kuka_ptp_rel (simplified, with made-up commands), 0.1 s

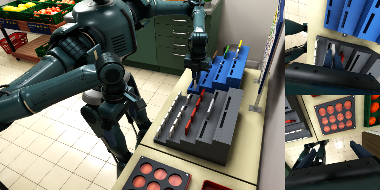R joints 137 89 -124 132 -80 100 -136, 299 -348 283, 0 0 -100, 0 -100 0, 110. L joints 80 43 -93 116 -101 84 -16, 387 142 144, 0 -1 -100, 100 0 0, 7. Torso joints 475. Base. Camera 589 -691 756, -41 66 -63, 89 45 -10

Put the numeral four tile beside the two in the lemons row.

L: PTP_REL {A1 1.14, A2 2.05, A3 1.00, A4 -1.80, A5 1.73, A6 0.88, A7 -4.02}
L: GRIP(0.0)
